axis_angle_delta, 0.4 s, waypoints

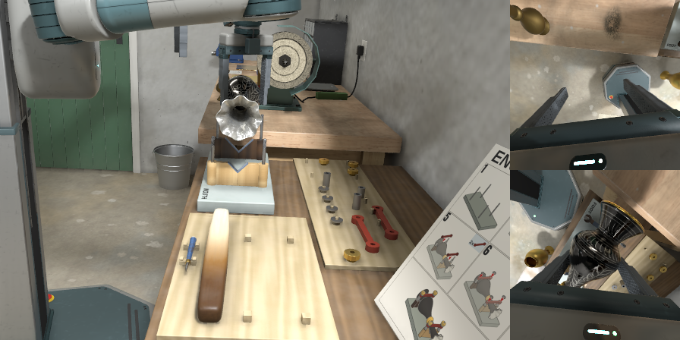R 488 -123 1002, 0 -1 -100, 98 21 0, 101. L 381 332 1078, 0 0 -100, 0 -100 0, 128. Base. Camera 180 -1302 1237, 27 91 -33, 96 -26 5

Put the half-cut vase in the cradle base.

right position: -0.1 0.1 -5.4; rotation: 1.00 -0.05 0.03 0.3; gripper: 9.1
left position: 0.0 -0.1 0.0
base: 0.0 0.0 0.0
